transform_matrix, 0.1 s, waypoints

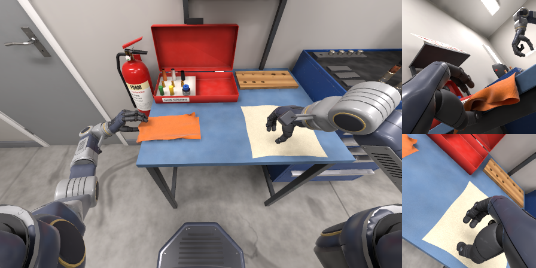R 405 -242 960, -1 0 -100, 99 12 -1, 35, tips 15 22 124, 24 72 125, 6 72 126, -10 40 66, -21 39 59. L 539 247 859, 21 -92 -34, -7 34 -94, 40, tips 15 -20 124, 23 -76 126, 6 -75 125, -10 -40 66, -21 -39 60. Base. Head 0 52. Camera 108 0 1340, 61 0 -79, 0 -100 0
right matrix: -0.124 0.992 -0.011 0.405 0.992 0.124 0.001 -0.242 0.002 -0.010 -1.000 0.960; gripper: 0.035; thumb: 0.015 0.022 0.124; index: 0.024 0.072 0.125; middle: 0.006 0.072 0.126; ring: -0.010 0.040 0.066; little: -0.021 0.039 0.059
left matrix: -0.975 -0.074 0.208 0.539 -0.220 0.337 -0.916 0.247 -0.002 -0.939 -0.345 0.859; gripper: 0.040; thumb: 0.015 -0.020 0.124; index: 0.023 -0.076 0.126; middle: 0.006 -0.075 0.125; ring: -0.010 -0.040 0.066; little: -0.021 -0.039 0.060
base: 0.000 0.000 0.000
head: -0.001 0.907

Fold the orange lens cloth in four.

right matrix: -0.124 0.992 -0.011 0.405 0.992 0.124 0.001 -0.243 0.002 -0.010 -1.000 0.960; gripper: 0.034; thumb: 0.015 0.023 0.125; ring: -0.010 0.041 0.066; little: -0.022 0.039 0.059
left matrix: -0.975 -0.080 0.209 0.539 -0.224 0.345 -0.911 0.249 0.001 -0.935 -0.354 0.863; gripper: 0.031; thumb: 0.015 -0.024 0.124; index: 0.023 -0.070 0.125; middle: 0.006 -0.072 0.125; ring: -0.010 -0.040 0.067; little: -0.021 -0.039 0.059
head: -0.005 0.906
